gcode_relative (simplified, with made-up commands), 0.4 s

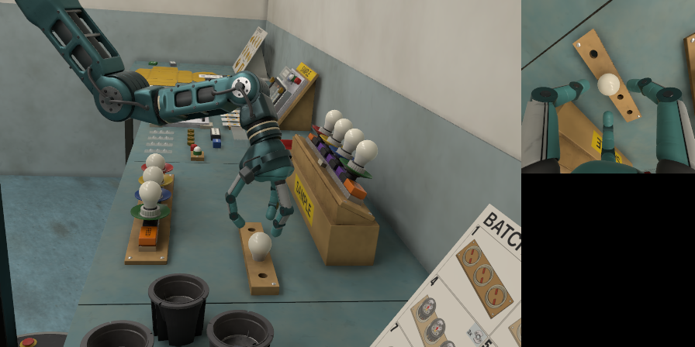R 599 -178 900, 0 0 -100, -64 76 0, 64, tips 0 -40 152, 35 20 152, -35 20 153. Base. Camera 612 -1066 1318, -2 94 -34, 100 5 7

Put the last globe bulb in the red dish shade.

G91 G1 X-0.1 Y0.8 Z-36.0 A0.1 B-0.4 C0.0 S64.7
